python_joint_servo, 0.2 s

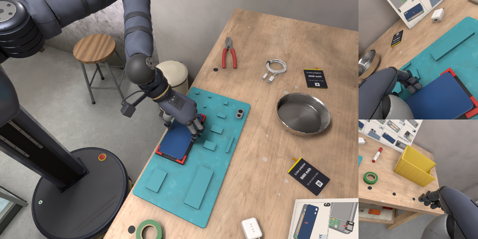R joints 124 18 -84 123 90 -96 105, 373 13 280, 0 0 -100, 100 0 0, 96, tips 15 -12 123, 21 106 124, 4 106 125, -13 107 122, -28 104 102. L joints 76 94 -92 129 45 -61 73, 425 424 40, 0 0 -100, -92 -40 0, 63, tips 15 -8 125, 24 -86 125, 6 -86 125, -10 -41 64, -21 -39 59. Torso joints 687. Base. Camera 700 217 616, -45 33 -83, 66 75 -6
right.servo_j([2.161, 0.306, -1.472, 2.142, 1.571, -1.668, 1.834])
right.gripper.move(0.096)
right.move_thumb(0.015, -0.012, 0.123)
right.move_index(0.021, 0.106, 0.124)
right.move_middle(0.004, 0.106, 0.125)
right.move_ring(-0.013, 0.107, 0.122)
right.move_little(-0.028, 0.104, 0.102)
left.servo_j([1.328, 1.643, -1.607, 2.245, 0.779, -1.069, 1.269])
left.gripper.move(0.063)
left.move_thumb(0.015, -0.008, 0.125)
left.move_index(0.024, -0.086, 0.125)
left.move_middle(0.006, -0.086, 0.125)
left.move_ring(-0.010, -0.041, 0.064)
left.move_little(-0.021, -0.039, 0.059)
torso.move(0.687)
base.move(0.000, 0.000, 0.000)

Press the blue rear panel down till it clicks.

left.gripper.move(0.064)
left.move_thumb(0.015, -0.007, 0.125)
left.move_index(0.024, -0.086, 0.126)
left.move_ring(-0.011, -0.041, 0.065)
left.move_little(-0.021, -0.039, 0.060)
